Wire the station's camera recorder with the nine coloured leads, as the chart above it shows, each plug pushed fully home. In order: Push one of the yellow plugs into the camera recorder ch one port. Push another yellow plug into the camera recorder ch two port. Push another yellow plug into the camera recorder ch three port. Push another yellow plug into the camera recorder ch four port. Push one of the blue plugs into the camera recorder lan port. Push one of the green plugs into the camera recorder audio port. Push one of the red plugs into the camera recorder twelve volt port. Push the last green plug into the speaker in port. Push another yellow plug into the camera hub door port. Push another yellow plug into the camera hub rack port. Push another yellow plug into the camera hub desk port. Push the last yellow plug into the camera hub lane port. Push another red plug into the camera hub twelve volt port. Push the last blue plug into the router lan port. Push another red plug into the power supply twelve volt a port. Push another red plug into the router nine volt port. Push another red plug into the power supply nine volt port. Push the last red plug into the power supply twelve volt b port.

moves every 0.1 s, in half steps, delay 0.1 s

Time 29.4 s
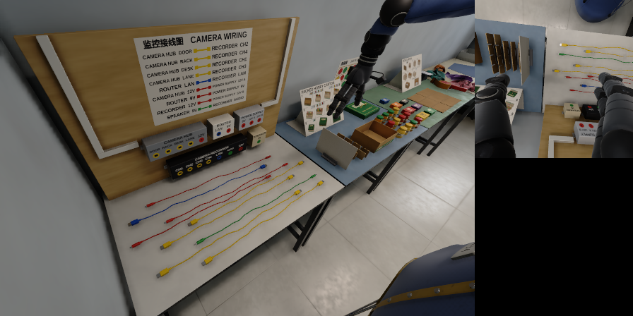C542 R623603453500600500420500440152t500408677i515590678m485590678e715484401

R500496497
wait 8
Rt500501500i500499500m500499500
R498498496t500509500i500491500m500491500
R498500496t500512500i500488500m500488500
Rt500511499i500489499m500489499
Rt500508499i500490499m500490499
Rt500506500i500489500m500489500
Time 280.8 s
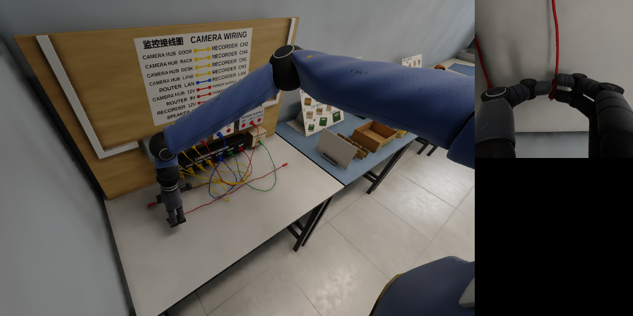C542 R449692368495599491555495417003t500485658i515510659m485511660e542550403

R604460426496524498500e567492536
R615452449495534497500t500509495i500494497m500491496e586486543
R619442477495538497500
R620438509493540497500t500510494i500493497m500490495
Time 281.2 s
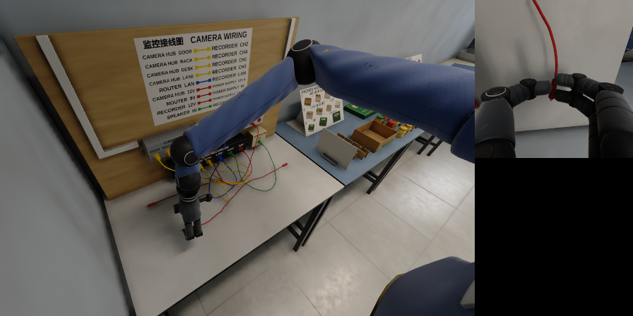C542 R470684354494599491542495409002t500485659i515510659m485511661e557548411

R617434534493540497500
R607434555493540497500t500512493i500492496e647466541
R593434573495540497500m500489494e640458532
R571438592494540499500e634458522
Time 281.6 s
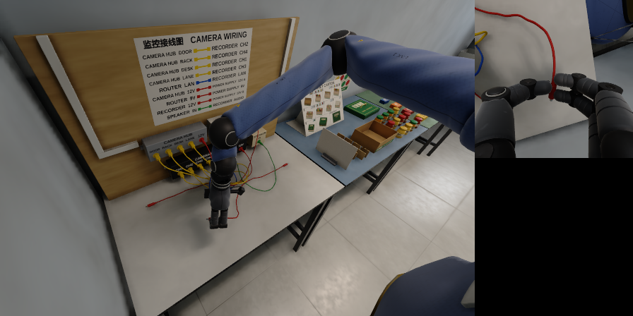C542 R494671360491599489514491401002t500485659i515509659m485511661e585542420

R550442608494540499500t500513492i500491495m500488493
R533442622496540500500
R524448627496540498500
R517454630496542500500t500515491i500490495m500487493e578478500
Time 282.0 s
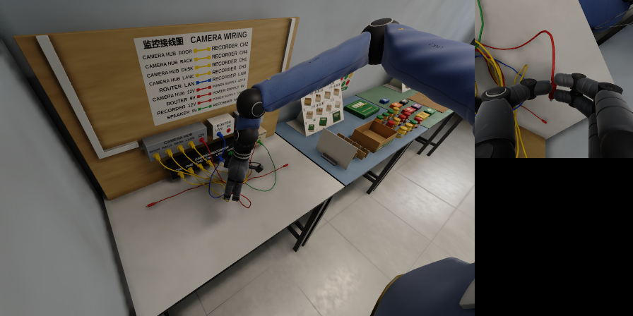C542 R506659382487599489485487402002t500485659i515509659m485511661e612534424

R515458631497542501500e565478498
R511462630499540502500
R509466630499540502500t500516490i500489494m500485492
R507474634499540502500
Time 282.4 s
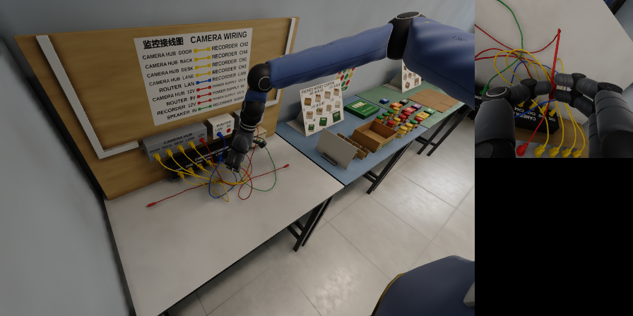C542 R509651406484598490460484410002t500486659i515509660m485511661e626530423

R502480634498540504500t500517489i500488493m500484491e518496500
R498488630498536504500
R491496624501532503500t500518488i500487492m500483490
R488508605502524501500
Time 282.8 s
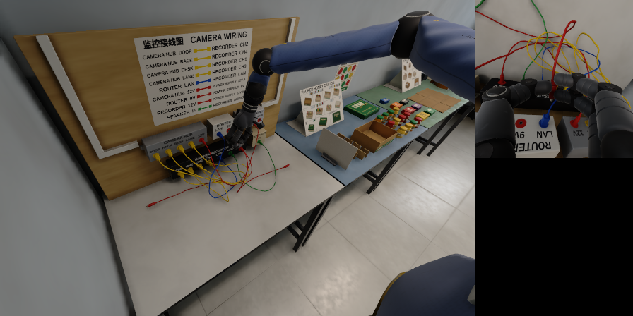C542 R510646438478597492434480428002t500486659i515509660m485511661e629529423

R483514576502512501500
R486514544t500519487i500486491m500482489
hold
R498496499t500520486i500485491
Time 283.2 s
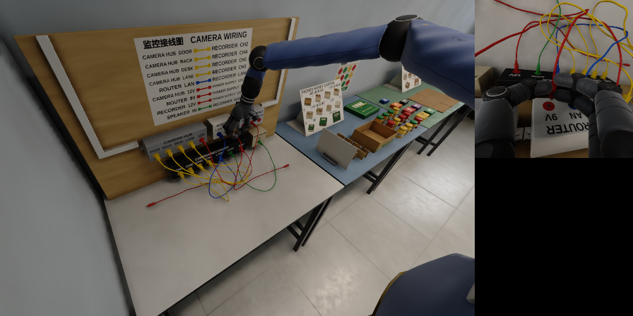C542 R508648455477597494427479436002t500486659i515509660m485511661e624532424

hold
R500496496502500501500
hold
R496498500502502501500
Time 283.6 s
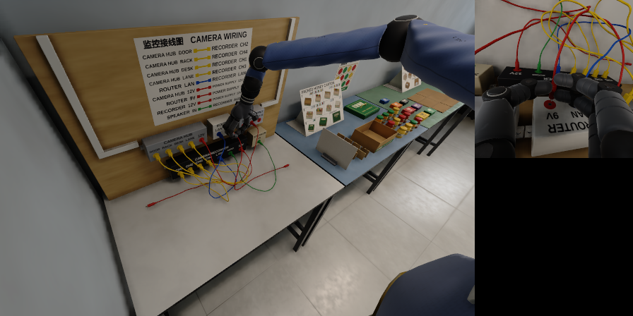C542 R507649457477597495427479435001t500486659i515509660m485511661e624532424

R495500502500504500500
R495500502500506500500
R492500503500506500500
R494498504
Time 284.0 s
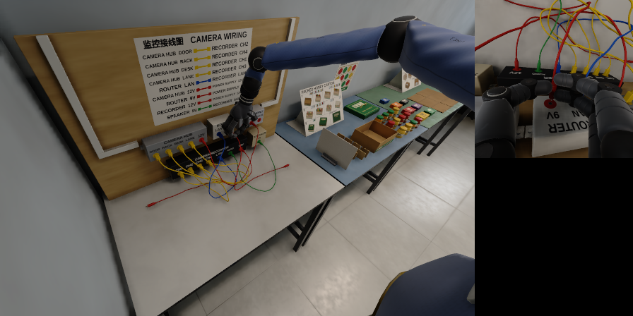C542 R506649457477597496425479437001t500486659i515509660m485511661e623533424

R493498505
R495498506
R495498506
R495496506
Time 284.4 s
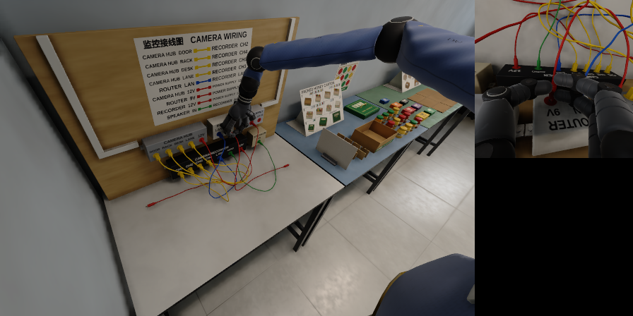C542 R505650459477597496424479438001t500486659i515509660m485511661e621533424

R492494507
R491494509
R489496510
R489496510
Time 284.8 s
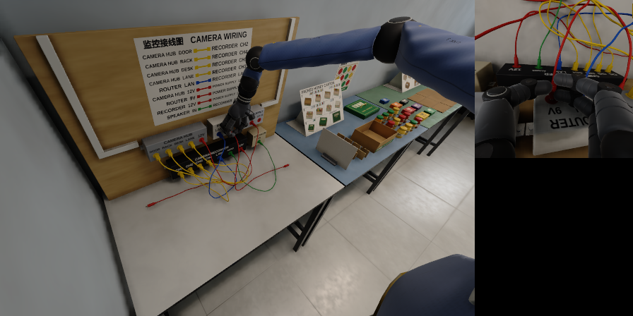C542 R504650460477597496424479438001t500486660i515509660m485511661e620533424

R489494510
R490494511
R488494512
R486494515
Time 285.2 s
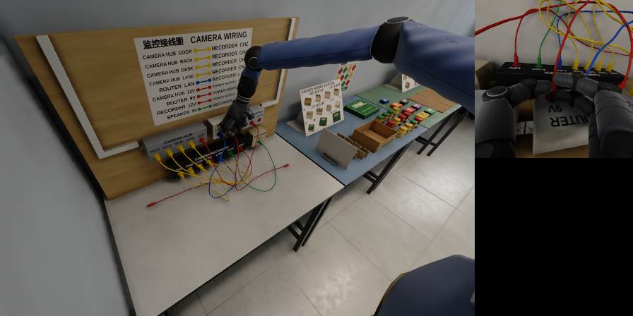C542 R504650461477597496424479438001t500486660i515509660m485511661e618533424

R498498499500500500500
R499496497
hold
R498496499502500501500
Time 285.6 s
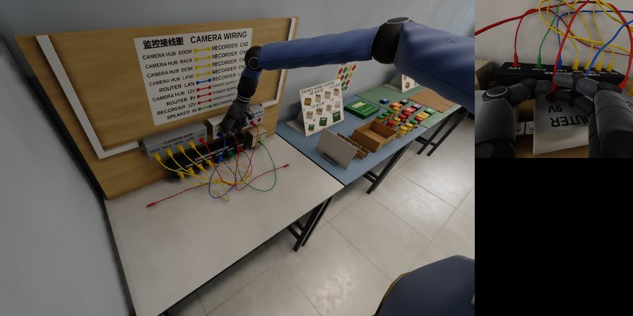C542 R504650461477597495424479439001t500486659i515509660m485511661e618534424

hold
hold
R496494498
R499494497
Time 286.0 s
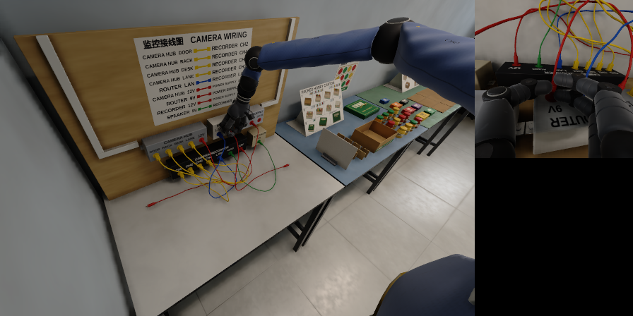C542 R504650461477597496424479439001t500486659i515509660m485511661e619534424

hold
hold
R500494496t500518487i500487492m500484490
Rt500507494i500497496m500495495
Rt500494500i500509499m500507498
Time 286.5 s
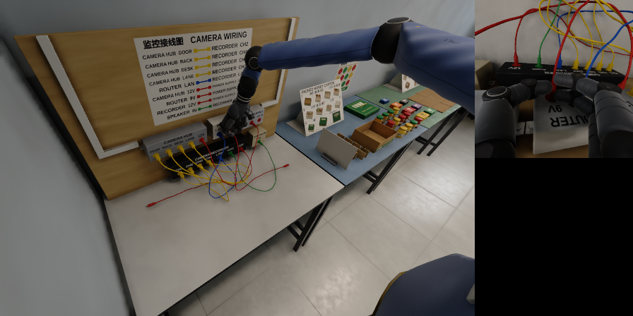C542 R504650461477597496424479438001t500486660i515509660m485511661e619534424

Rt500490499i500513500m500512499
Rt500489500i500514501m500512500
Rt500494500i500508501m500507501
Ri500502500m500502500
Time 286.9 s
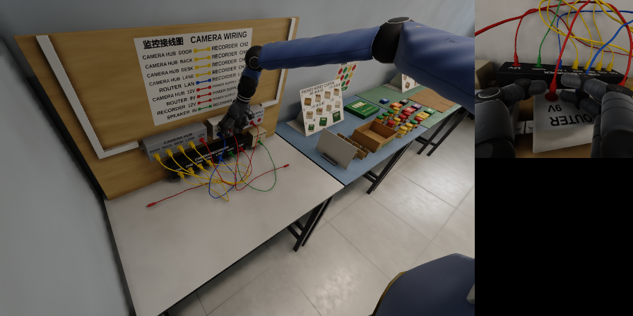C542 R504650461477597496424479438023t500476659i515522660m485522660e620533424

R502494496
R504480495
R511464496500502500500t500501500
R534454494501510498500
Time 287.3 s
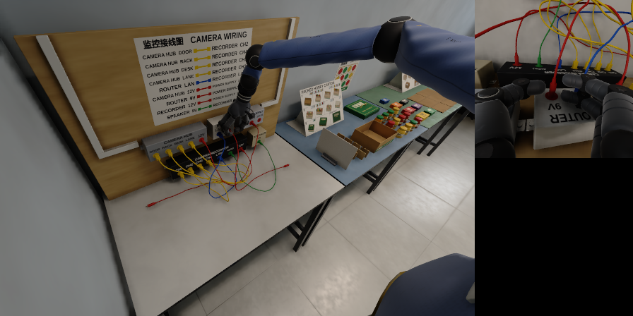C542 R504647461477597496424479438025t500475659i515523660m485523660e620533424

R562452492501520498500
R582468490504534497500
R595488488503548495500e580498490
R598506485501554494500e575502487
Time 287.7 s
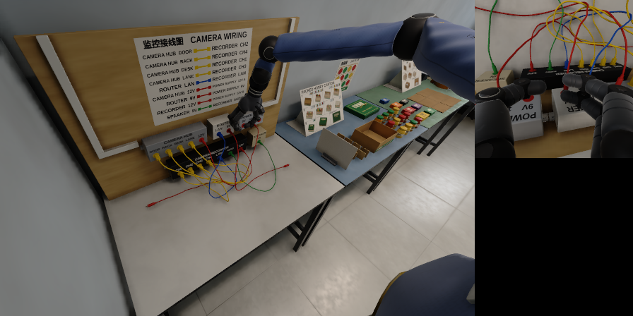C542 R515640460478597501416481450024t500476659i515522660m485523660e634530423

R597512487501554494500
R596520488501554494500
R594524489502554492500
R592530493502554492500
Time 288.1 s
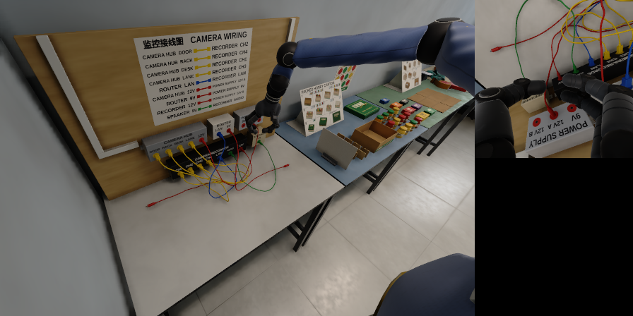C542 R536643458484598510402485486024t500476659i515522660m485523660e650531419

R591534495499554493500
R588542496499554493500
R586548497499554493500e527516491
R580554499499554493500e521516492
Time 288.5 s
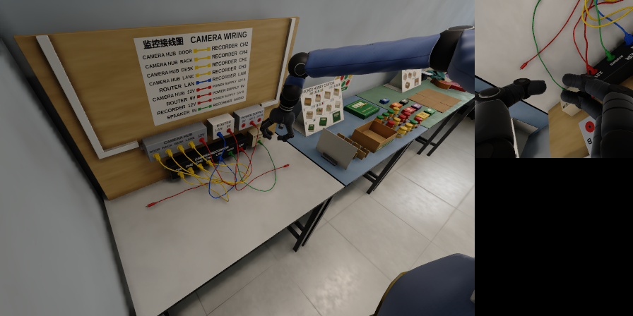C542 R556651458494599514404490526024t500476659i515522660m485523660e660535416

R574560502496554494500e512524494
R566570505496554494500e498528499
R556578507496554494500e488528503
R545584508496554494500
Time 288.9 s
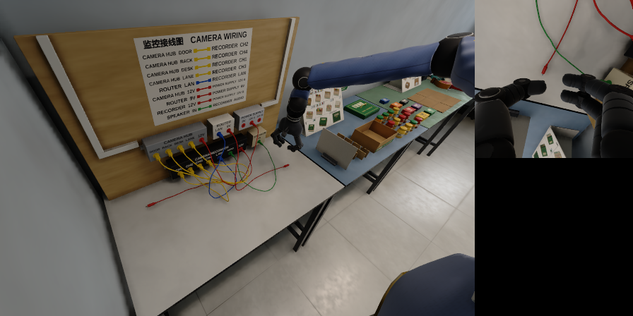C542 R574667459505599512424496565024t500476659i515522660m485523660e663538415

R531582508497550496500
R517572506499538497500
R508554502498524499500
R503526499
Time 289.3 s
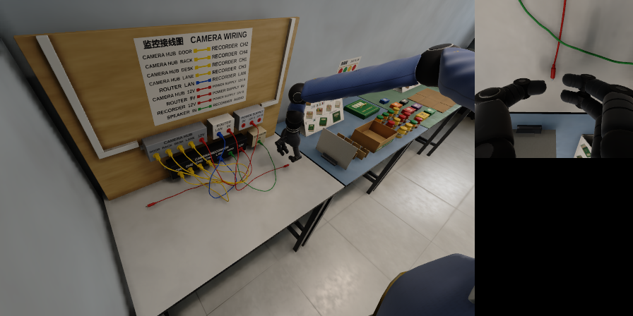C542 R579683461510599507447499585024t500476659i515522660m485523660e658546416

hold
R499496497503500499500
hold
R499496497500500500500
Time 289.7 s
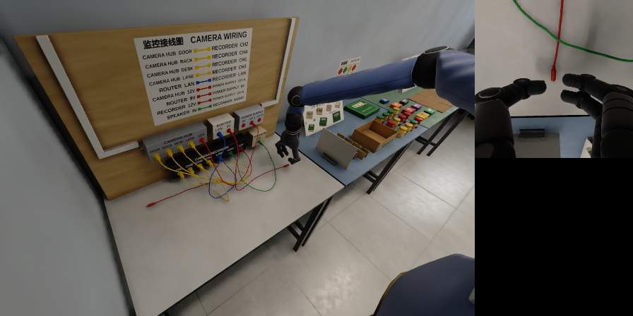C542 R580687461511599506452500588024t500476659i515522660m485523660e656548416

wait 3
R500496496
hold
R501496494
hold
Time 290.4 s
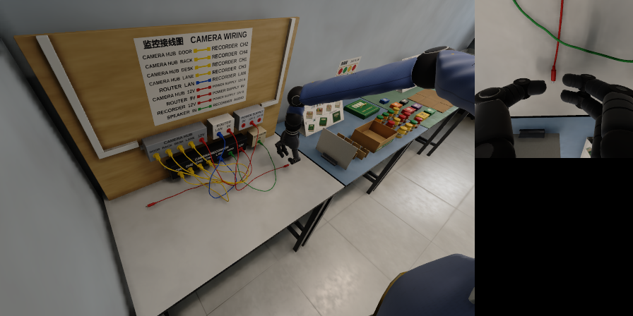C542 R580687461511599506452500588024t500476659i515522660m485523660e656548416

R500496496
hold
R499496497
R501508498501500503500t500501500i500499500m500499500
R500532500502498505500t500505497i500496498m500496498e498510499
R503552499504498506500t500502499i500499500m500498499
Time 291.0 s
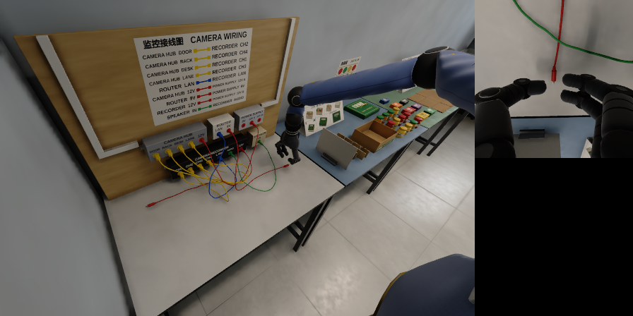C542 R580687461510599506452499588023t500477659i515522660m485522660e657549416

R501558498505498507500t500506497i500495498m500495498
R502552496504498506500t500500501i500500501m500499500
R501538498t500504499i500496499m500496499
R499522497t500497502i500502501m500502501
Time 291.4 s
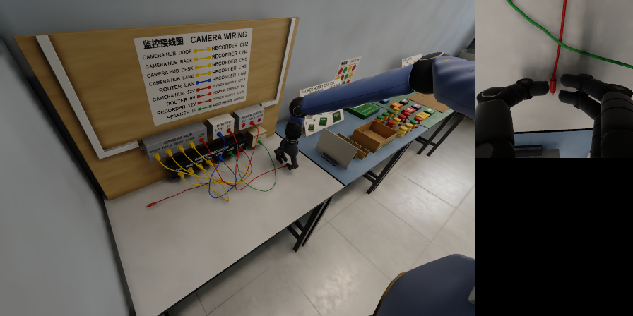C542 R580699461506599508450496587015t500481656i515519658m485518658e656553416

Rm500502502
Rt500496502m500503502
R501496498502500501500i500501501
hold
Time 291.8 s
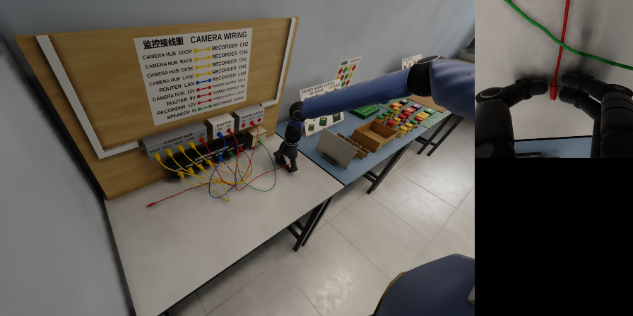C542 R580703461506599509450495587018t500479658i515520659m485519660e656555416

hold
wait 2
R498496499
hold
hold
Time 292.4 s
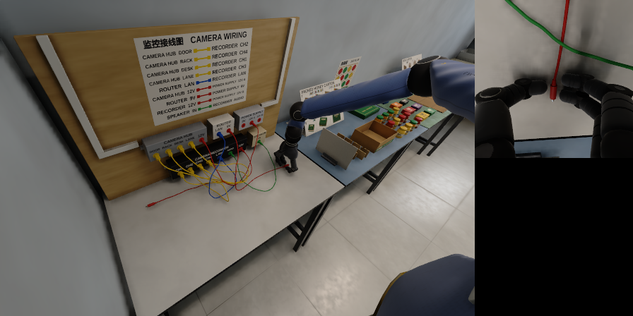C542 R580703461505599509450495587020t500478659i515520660m485520660e656555416

hold
R501500498t500506500i500495500m500495500
R501502498
R499502497i500495500m500495500
Rt500503500i500495500m500495500
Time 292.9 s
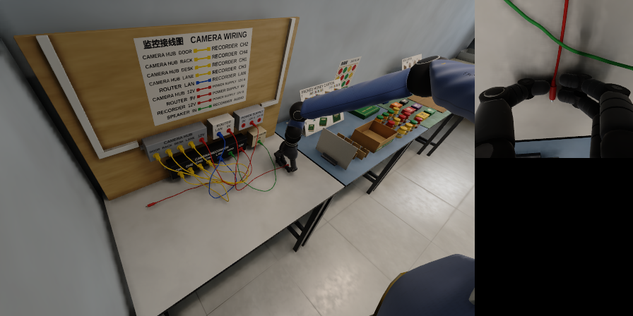C542 R580703462505599509450495587011t500483658i515516660m485516660e656555416

Rm500495500
Rt500503501i500496501m500495500
Rt500498501i500496501m500500499
R502500496i500496500m500501499
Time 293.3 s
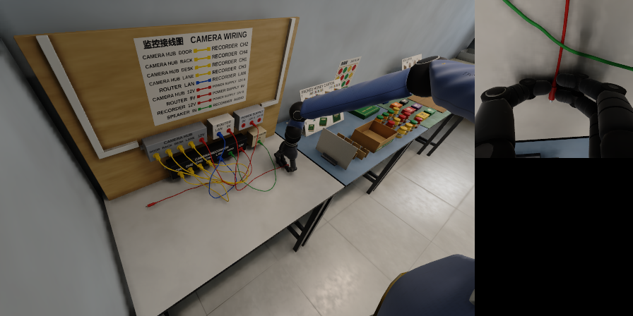C542 R580703462505599509450495587005t500485659i515513660m485512661e656555416

Rt500498500i500495500
Ri500495500
hold
Ri500495500
